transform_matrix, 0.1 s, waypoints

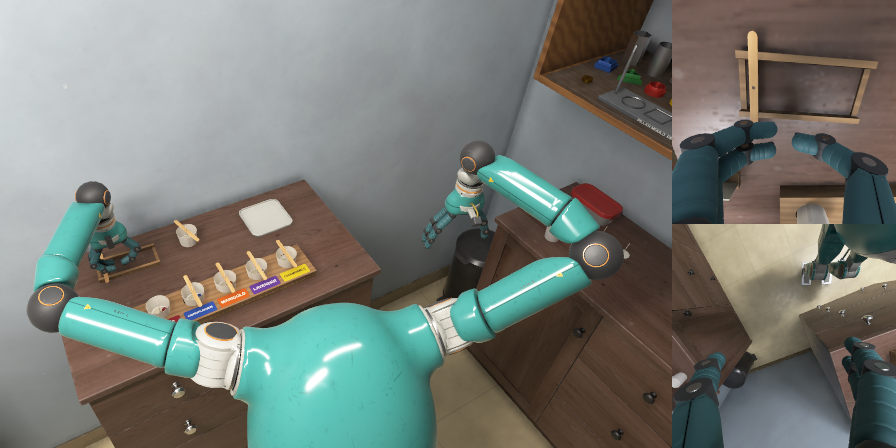R 283 -336 210, 0 0 -100, 0 100 0, 126, tips 0 -75 146, 12 74 147, -12 74 147. L 468 491 47, -1 -1 -100, 29 -96 1, 14, tips 0 16 130, 12 -15 131, -12 -15 131. Base. Camera -545 149 1099, 71 -16 -69, -19 -98 4
right matrix: -1.000 -0.001 0.001 0.283 -0.001 1.000 0.000 -0.336 -0.001 0.000 -1.000 0.210; gripper: 0.126; thumb: 0.000 -0.075 0.146; index: 0.012 0.074 0.147; middle: -0.012 0.074 0.147
left matrix: 0.957 0.291 -0.011 0.468 0.291 -0.957 -0.011 0.491 -0.014 0.007 -1.000 0.047; gripper: 0.014; thumb: 0.000 0.016 0.130; index: 0.012 -0.015 0.131; middle: -0.012 -0.015 0.131
base: 0.000 0.000 0.000

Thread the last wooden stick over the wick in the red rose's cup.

right matrix: -1.000 -0.001 0.000 0.283 -0.001 1.000 -0.001 -0.336 0.000 -0.001 -1.000 0.210
left matrix: 0.960 0.280 -0.003 0.498 0.280 -0.960 0.000 0.536 -0.003 -0.001 -1.000 0.036; index: 0.012 -0.014 0.131; middle: -0.012 -0.014 0.130
base: 0.000 0.001 0.000
